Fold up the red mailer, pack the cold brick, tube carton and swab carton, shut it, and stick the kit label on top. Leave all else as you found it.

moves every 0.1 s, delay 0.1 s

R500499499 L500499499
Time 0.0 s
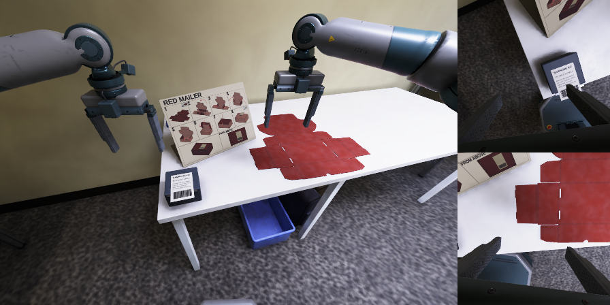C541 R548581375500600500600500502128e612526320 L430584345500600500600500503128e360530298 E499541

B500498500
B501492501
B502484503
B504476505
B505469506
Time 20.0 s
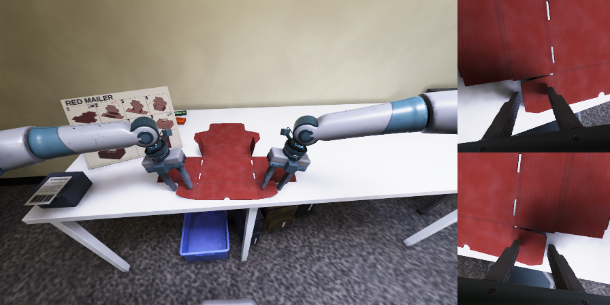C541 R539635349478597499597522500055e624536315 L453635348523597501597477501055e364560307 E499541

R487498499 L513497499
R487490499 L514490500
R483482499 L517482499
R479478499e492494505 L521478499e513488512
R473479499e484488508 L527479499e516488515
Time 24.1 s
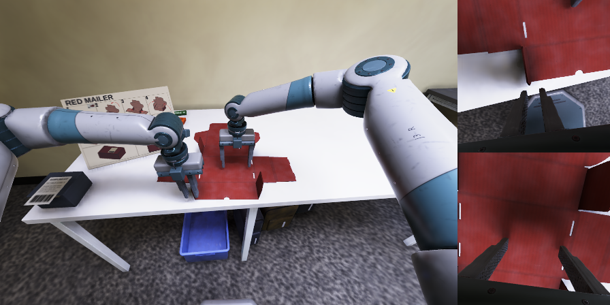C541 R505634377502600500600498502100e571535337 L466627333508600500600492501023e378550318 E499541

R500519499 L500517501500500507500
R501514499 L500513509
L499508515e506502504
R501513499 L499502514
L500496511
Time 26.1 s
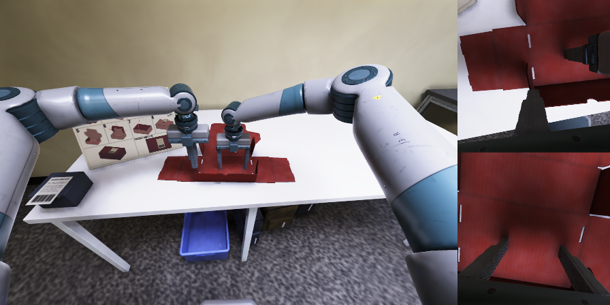C541 R502639379500600501600500501100e569539339 L465619363500600501600500501000e389545326 E499541

L498504477
L498503466
L498504461
L499508462
L499508465e491501495
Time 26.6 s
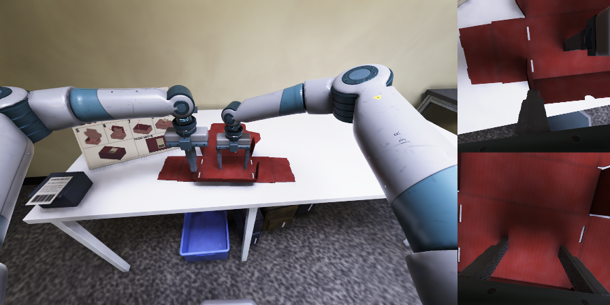C541 R502638379500600501600500501100e570538339 L465618355500600501600500501000e386544324 E499541

L500504472
L500498479
L500494487
hold
hold
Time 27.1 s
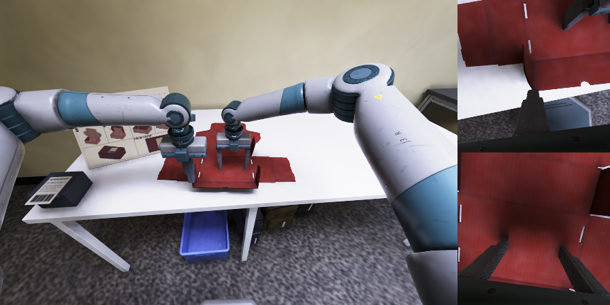C541 R502638379500600501600500501100e570538338 L465618344500600500600500501000e384543322 E499541

hold
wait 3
L501501501
hold
hold
hold
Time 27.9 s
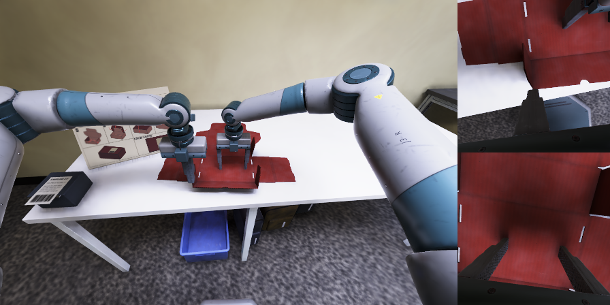C541 R502638379500600501600500501100e570538338 L465618343500600500600500501000e384543322 E499541

L499487519502501500500
L497476538504501500500
L498475556505501500500
L499485564505501500500e516495508
L501495569506501500500e522500512
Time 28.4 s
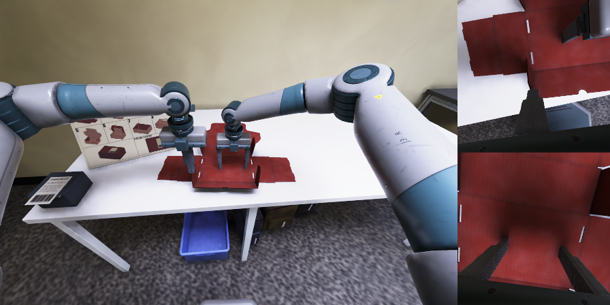C541 R502638379500600501600500501100e570538338 L464612354500600503600500500000e385541322 E499541

L501501572506501500500e524504513
L501503572507501500500e526507514
L501504572507501500500e530508515
L502504571507501500500e534508516
L502505571506500500500
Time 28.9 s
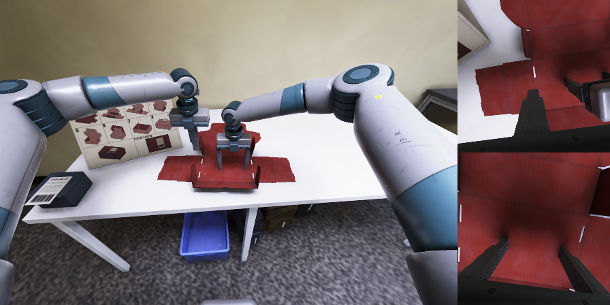C541 R502638379500600501600500501100e570538338 L465612383500599510600500499000e395542327 E499541

L501507571505500501500
L501510569
L502517562
L502524556
L501536543
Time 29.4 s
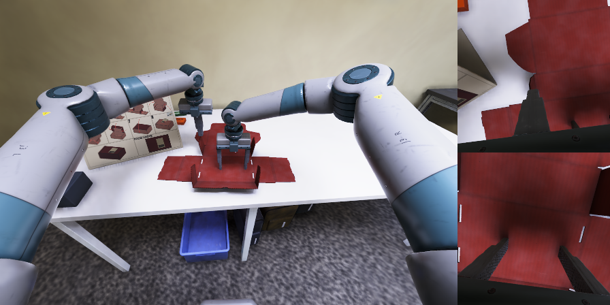C541 R502638379500600501600500501100e570538338 L465615413500599514600500498000e414548335 E499541

L501550529
L500548511e518528502
L500533496
L499513489
L499501489
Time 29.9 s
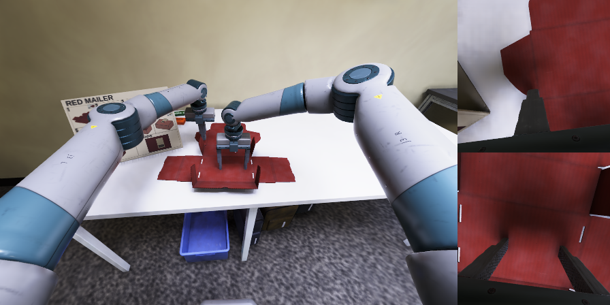C541 R502638379500600501600500501100e570538338 L465632424500599515600500498000e428559337 E499541

L500493491
L500488491
L500482487499500500500
L500478483
L500478477498500500500
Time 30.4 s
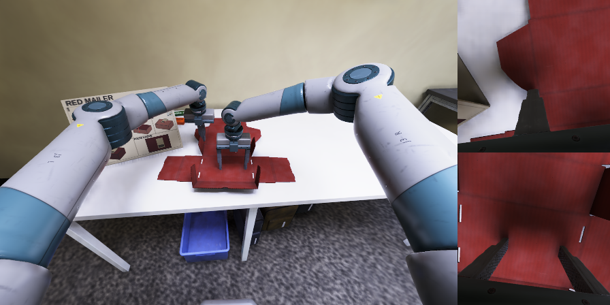C541 R502638378500600501600500501100e570538338 L465629420500599517600501498000e421556336 E499541

L500480472497500500500
L500484469495500499500e482486495
L500489465494500500500e483489495
L500495463494500500500
L499502461
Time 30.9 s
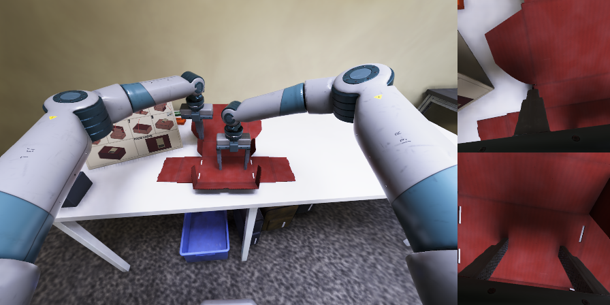C541 R502638378500600500600500502100e570538338 L465620410500599515600500499000e412549334 E499541

L499508462
L499514465
L499517473
L499518482
L499518490
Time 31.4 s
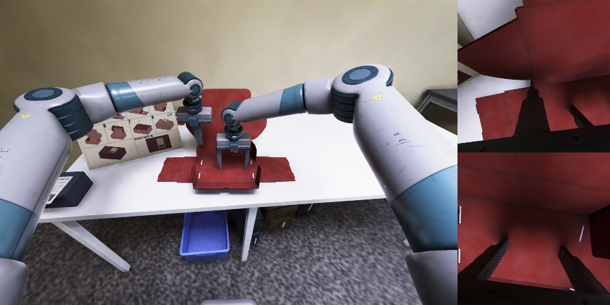C541 R502638379500600501600500502100e570539339 L465618397500599512600500498000e402547332 E499541

L499517495
L498517498
hold
hold
hold
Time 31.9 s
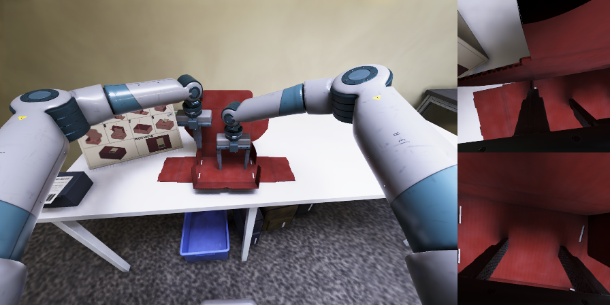C541 R502638379500600501600500502100e569539339 L465619394500599511600500498000e401548332 E499541

R503510498
R502500499 L499516501
R502487498 L499516499
R503475495500496497500 L498516498
R502465492500491498500e504476494 L498517497
R503468491500485499500e506480495 L498517498
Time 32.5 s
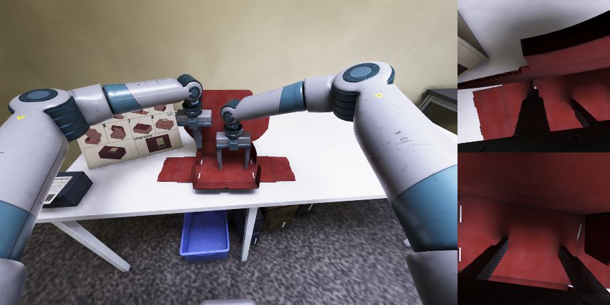C541 R503635378502600500600498502100e569536338 L465619392500600510600500498000e401548331 E499541

R503474492499481499494e507485495 L499517498
R503480493499478500500e508489496
R504482493499477500491
R505483492499477500500
R507484492499477500495
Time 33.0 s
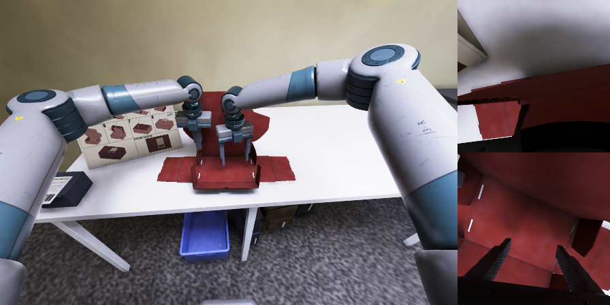C541 R504624375503600501596497529089e573529336 L465619391500599510600500498000e400548331 E499541

R508485491499477500500
R509486490500477500495
R510487490500477501500
R511487490499477500495
R512489490499477500500e516496495
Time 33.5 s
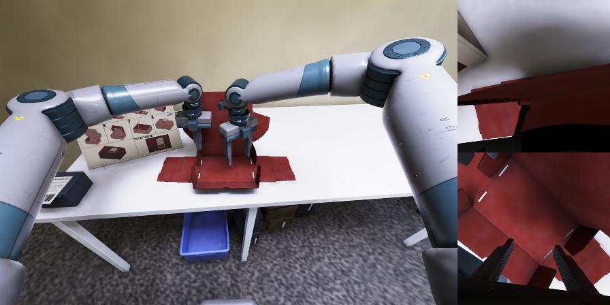C541 R507617371502600502580497560079e580526334 L465620391500599510600500498000e400548331 E499541

R512489490499477500496e515496495
R513491489499477500500e517496494
R514492489499477500495e518498494
R515494489499477500500e519500494
R515496490499477500495e519501494
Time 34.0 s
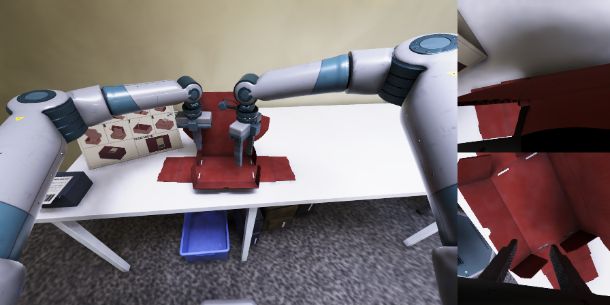C541 R513612366501600501555498584065e587525332 L465620391500599510600500498000e400548331 E499541

R516498490499477500500
R516500490499477500495
R517502491499477500500
R517505491499477501500
R520507491500479501500
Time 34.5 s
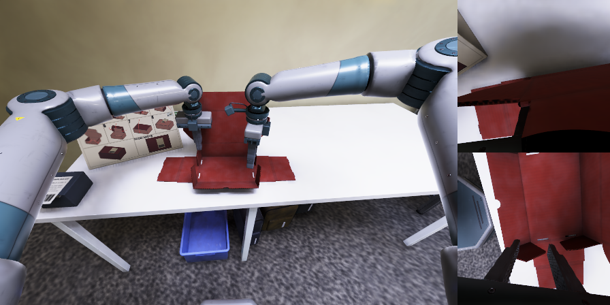C541 R520611362501600501523499597055e596526329 L465620391500599510600500498000e400548331 E499541

R520510490500481500500
R515516493500487500500e514509496
R508520498
R502517500
R500509503
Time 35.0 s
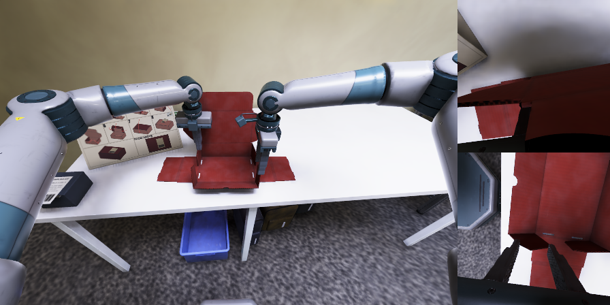C541 R527616358499600501499499600055e603530327 L465620391500599510600500498000e399548331 E499541

R500503511
R500501521
R500501529
R499503532
R499507533
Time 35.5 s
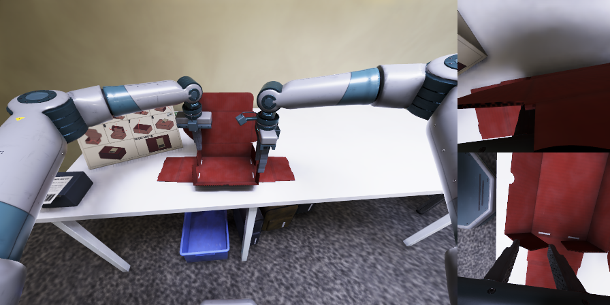C541 R527616363499600499499501600056e602531329 L465620392500599510600500498000e400548331 E499541

R499511532e486507508
R499516531
R500519528
R500519520
R500516511
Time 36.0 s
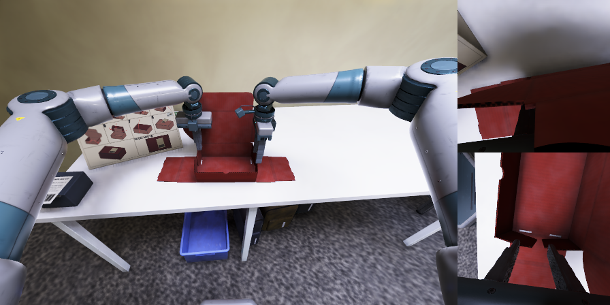C541 R527618377499600499499501600055e596534332 L465620391500599510600500498000e400548331 E499541

R500514504
hold
hold
L497504502e500498500
R500513501 L494493501
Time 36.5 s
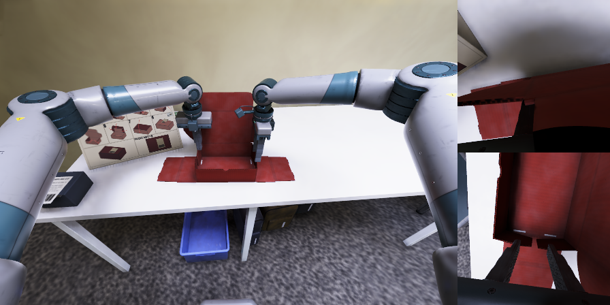C541 R527620379499600500499500600053e595535333 L465620392500599511600500498000e400549332 E499541

L478485494499499500500
R500513500500500500503 L461481485498499499500
R495513500 L447487479497499499500
R489513500499500500511 L440500478496500499500e452500475
R484513500 L437511480496500500500
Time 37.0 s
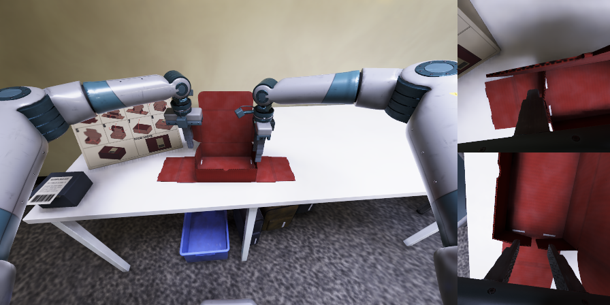C541 R527619379500600502499498600055e596535332 L455615387500600509600500499000e390545326 E499541

R483515499498500500516 L437517482496499500500
R485515499 L441525484496499500500
R488518498 L445534487496499500500
R493517499 L452543492496499500500
L459546495496499500500e482522486
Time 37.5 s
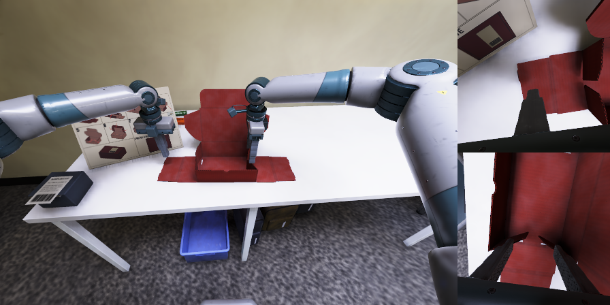C541 R520619379499600502499498600080e591535333 L429623380501600504600499500000e372550315 E499541

L473535498
hold
L497506500
L500501500500500500500
hold
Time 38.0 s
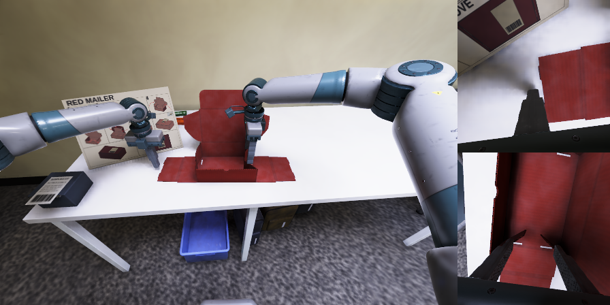C541 R519619379499600503498497600080e590535334 L418635378502600500600498501000e367556311 E499541

L501500500
L502503500
L503508500
L504511500
L504511500
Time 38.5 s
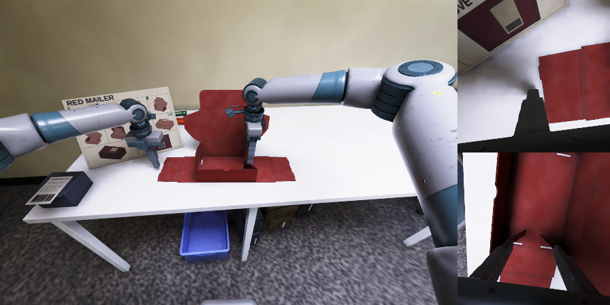C541 R519619379499600503498497600080e590535334 L418636378502600500600498501000e367557311 E499541

L505508500
L507504500
L509501500
L510501500
L509500500
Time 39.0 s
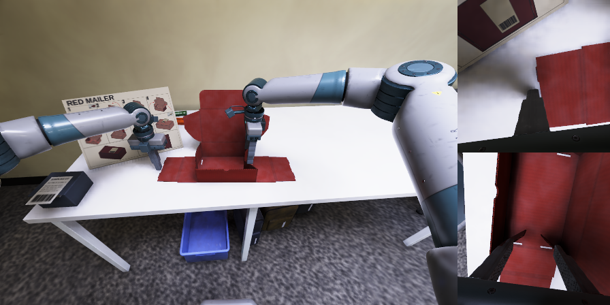C541 R519619379499600502498498600080e590535334 L420639378502600500600498501000e368558312 E499541

L506498500
L506494500
L506489500
L508485500
L509482500
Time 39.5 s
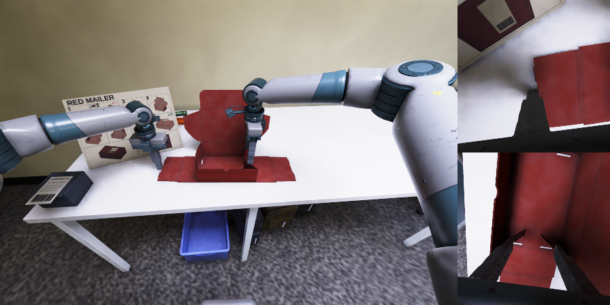C541 R519619379499600502498498600080e591535334 L421638378501600500600499501000e369557312 E499541

L511481500500500495500
L513481500500501489500
R503513498e497509503 L518482500500501482513e489502490
Re495506503 L526481500500501478500
L536484500500500476514
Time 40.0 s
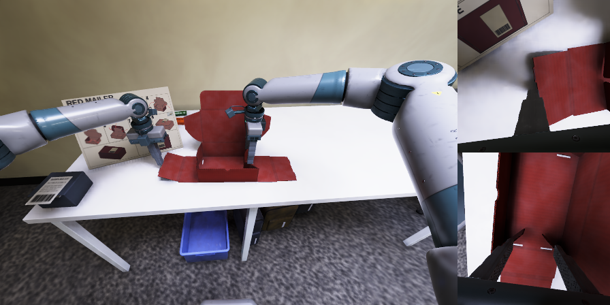C541 R519619379499600502498498600080e590535334 L424630378510600500600490501002e367556310 E499541

L542491500500500477500
L538503500500501479500
L526514500500500482500
L514520500500500487500
L508522500
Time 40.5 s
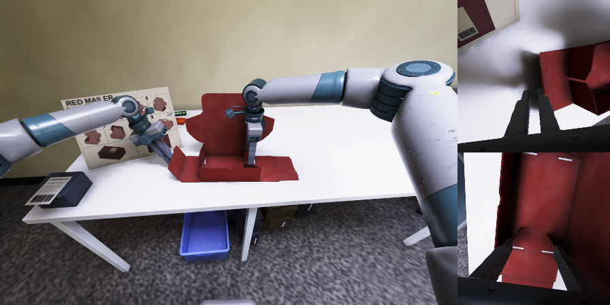C541 R519620379500600501498499600081e589535334 L437628378539592500592461501015e363562307 E499541

L507514500
L508500500
L511487500500500499508
L517477500e506487507
L526470500500501499511e510484511
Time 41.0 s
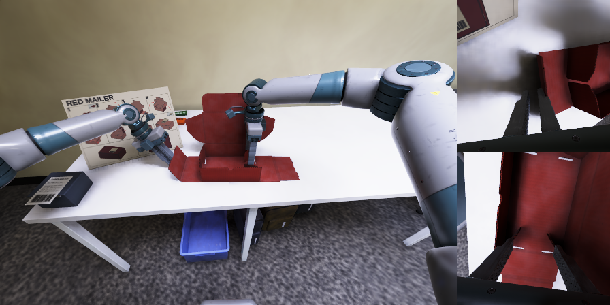C541 R520620379501600501498499600081e590535334 L439632378545589500589455501022e363566307 E499541

R498510500500501501500 L533469499
R498511499 L535473499500500500511
L537477499
L539485499500500499505
L539492499500501498500
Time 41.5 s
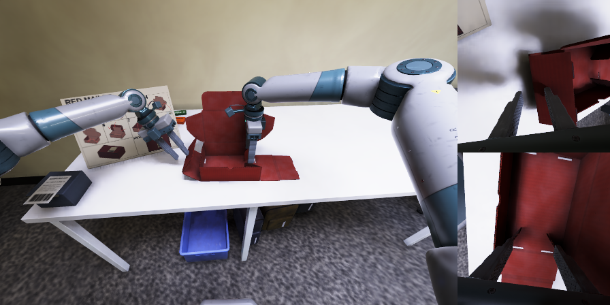C541 R519619379501600501498499600080e589534334 L449620378545589500589455501043e368558311 E499541

L538498499500501499500
L536503499500501502500
L530507499500500507500
L521512499500500513500e532487522
L512512499500500514497
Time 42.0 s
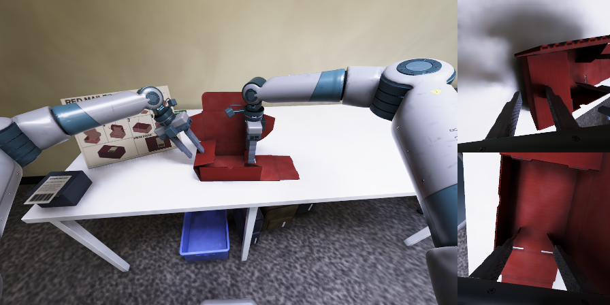C541 R519619379501600501498499600080e589534334 L466618379544590500590456501048e376557318 E499541

L505509499
hold
hold
hold
hold
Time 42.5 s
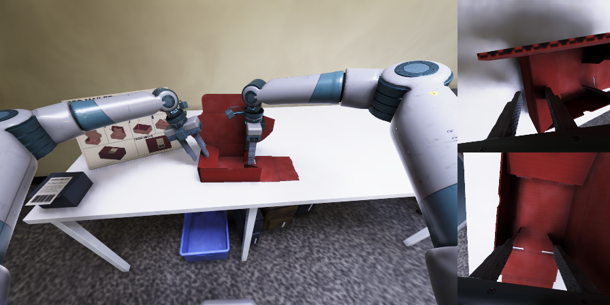C541 R519620379501600500498500600080e589535334 L469622378534594501594466501046e382555322 E499541

hold
hold
L507507501503500508500
L514512502508500515500
L514516502512499519500
L508517500516498519500
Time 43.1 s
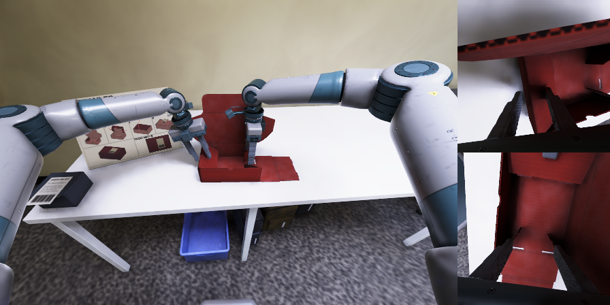C541 R519620379501600500498500600081e589535334 L472624379525597505597475499045e386554324 E499541

L501516498518497517500
L498517496519497514500
L498515496519497511500
L497514496519498508496e507500503
L497512496517498506500e504502502
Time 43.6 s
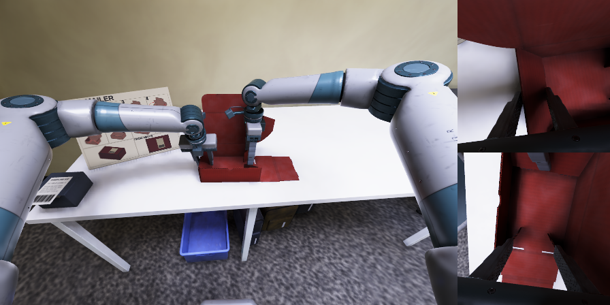C541 R519620379500600500498500600081e589535334 L472631378503595531600497500046e392550327 E499541

L497509497515499504496e501505501
L496507498510499502500e499505500
L495507499505500501495
L493507499
L492507499
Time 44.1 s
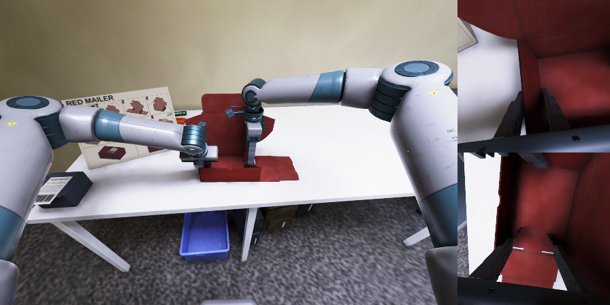C541 R519620379500600500498500600081e589535334 L471634377499588548600501501034e393550328 E499541

hold
hold
hold
L497503500499500501488
hold
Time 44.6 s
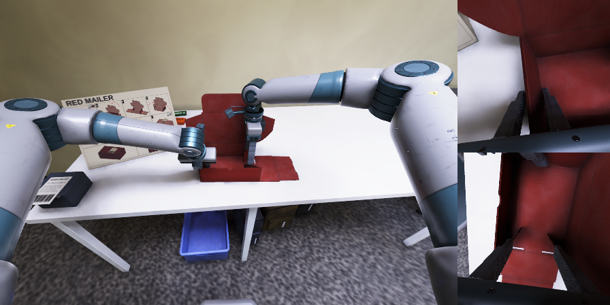C541 R519620379500600500498500600081e589535334 L470635377499588548600500501034e391551327 E499541

R500500500500500500500 L500500500500500500500
hold
hold
hold
hold
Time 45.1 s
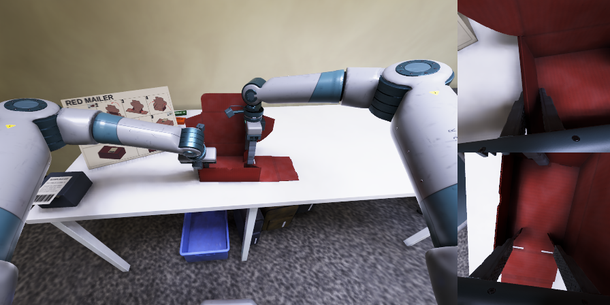C541 R519620378500600500498500600080e589535333 L470635376500588548600500501023e391551326 E499541

L499499499
L496499499499500501500
L493499499499500502490
L492499499499500501490
hold
hold
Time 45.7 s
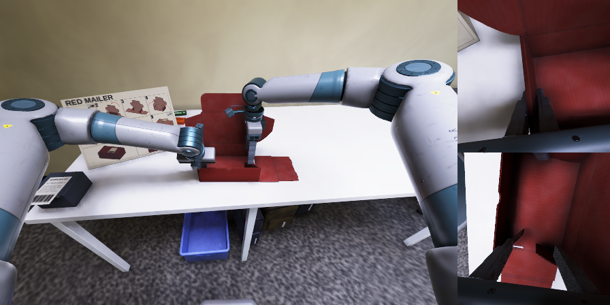C541 R519620378500600500498500600080e589535333 L469635376499588547600501501014e390551326 E499541

L499499499500499501500
L500499499
hold
hold
R500499499 L500499499500500500500
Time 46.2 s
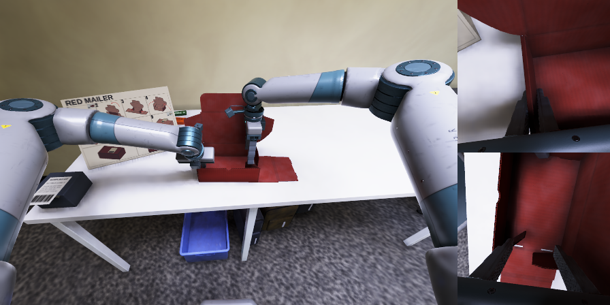C541 R519620378500600500498500600080e589535333 L468635376499589546600501501014e390551326 E499541

hold
hold
hold
hold
R500487499
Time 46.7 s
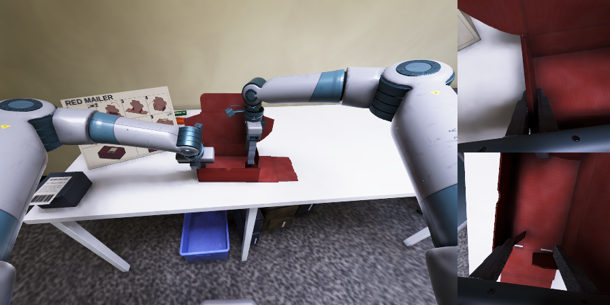C541 R519620378500600500498500600081e589535333 L468635376499589546600501501013e390551325 E499541

R499477499500501500490
R493474499500508501500
R487480499499515502488
R482485500499520502500
R479488501499523503490e484494503
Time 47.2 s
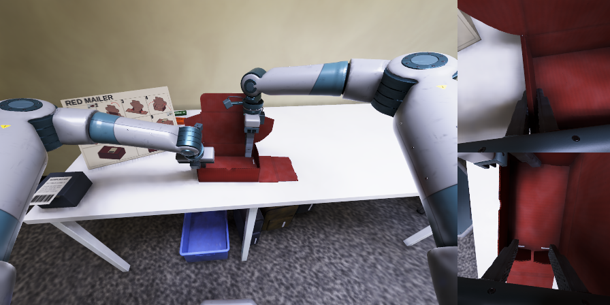C541 R516612378499600499509501600060e588532332 L468635376499589546600501501013e390551325 E499541

R478490500499523503500e483494503
R478491501499524503490e483495503
R477493501499523503500e482497504
R477495502499523503490
R477497502499523503500
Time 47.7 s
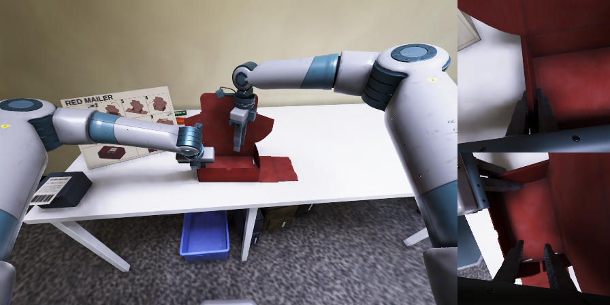C541 R507608379495600499542503591030e582529333 L468635376499589546600501501013e390551325 E499541

R477498503499523503490
R477499503499523503500
R477499503499524503490
R477500503499524503500e481500503
R477500503499523503490e481499502
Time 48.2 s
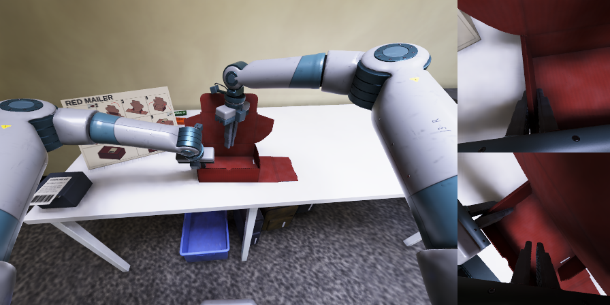C541 R498608380491600499568507573010e575528335 L468635376499589546600501501013e390551325 E499541

R477500503499523503500e481499502
R477501504499523503500e482501502
R477501504499523503500e482502502
R477502504499523503500e482503502
R478502503499523503500e482502502
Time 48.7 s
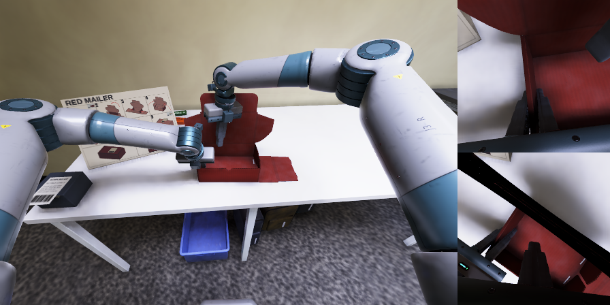C541 R487609382486599502590512543000e568527335 L468635376499589546600501501013e390551325 E499541

R478503503499524503500e482501501
R478504503499524503500
R476505503500522503500
R470510504500518503500
R465516504500512502500
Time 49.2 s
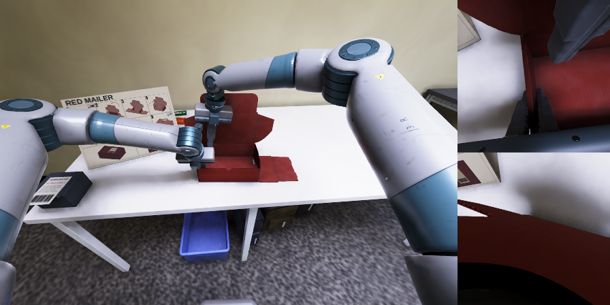C541 R477611384484598506598516510000e560527336 L468635376499589546600501501013e390551325 E499541

R472519503500507501500
R484518501
R496516500e492510502
R500513499
R501514499
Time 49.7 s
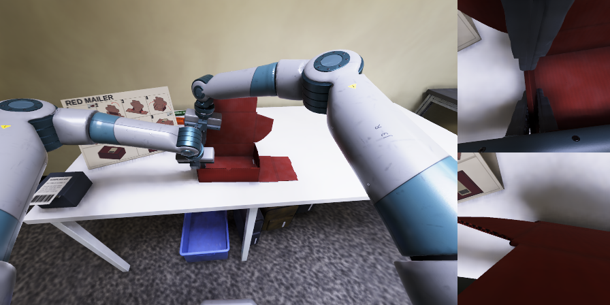C541 R468617386483598507599517501000e550532337 L468635376499589546600501501013e390551326 E499541

R501516499
R501516499
R501517499 L502499500500500500493
R502517499 L501499500500500500494
L503499500500500500495
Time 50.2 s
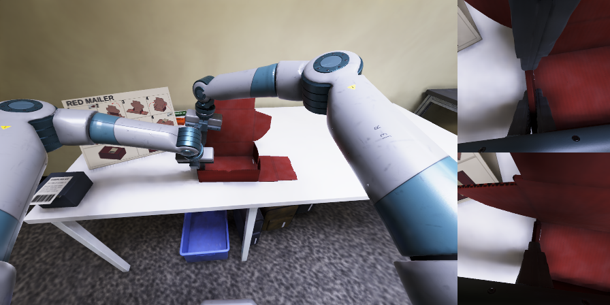C541 R468618387482598507598518501000e550532338 L468635377499589546600500501009e390552326 E499541

R501518499
hold
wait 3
L501499500
R501517499 L501499500500500500509
hold
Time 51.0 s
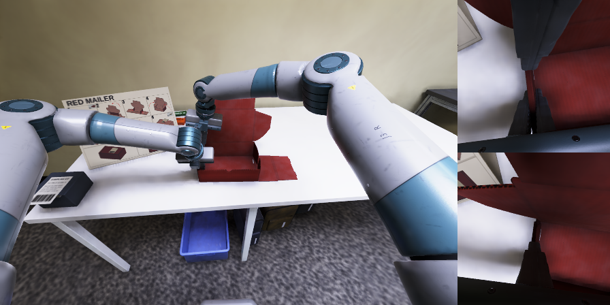C541 R468617387482598507598518501000e551533338 L468635377499589546600501502009e390552326 E499541

hold
hold
L501499500
hold
L501499500500501500510
